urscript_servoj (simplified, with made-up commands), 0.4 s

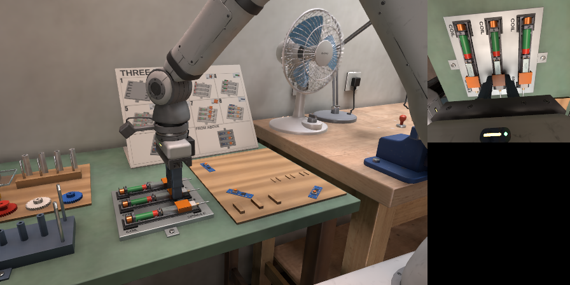R joints -39 26 109 0 45 -55, 448 315 873, 0 0 -100, 100 7 0, 27. Torso joints 417. Camera -95 420 1172, 89 -32 -33, -34 -94 0
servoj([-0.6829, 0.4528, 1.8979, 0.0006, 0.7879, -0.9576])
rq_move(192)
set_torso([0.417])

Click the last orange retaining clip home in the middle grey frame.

servoj([-0.6821, 0.4506, 1.8961, 0.0025, 0.7915, -0.9592])
rq_move(255)
